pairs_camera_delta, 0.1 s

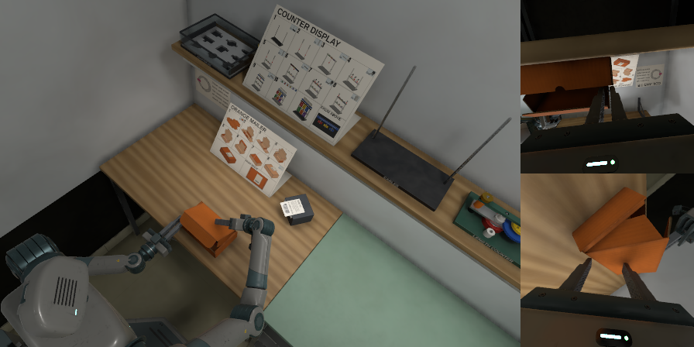R -157 220 1542, -66 3 75, -74 -18 -64, 74. L -351 208 1531, 62 -61 50, -79 -53 32, 13. Base. Camera 2308, 11 -56 -82

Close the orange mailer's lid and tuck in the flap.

R: position x=+0 y=+0 z=+1 | L: position x=-23 y=+3 z=-9 rotation rx=+0.1 ry=+0.2 rz=+0.5 | base forward=+0 left=+0 turn_left=+0.0
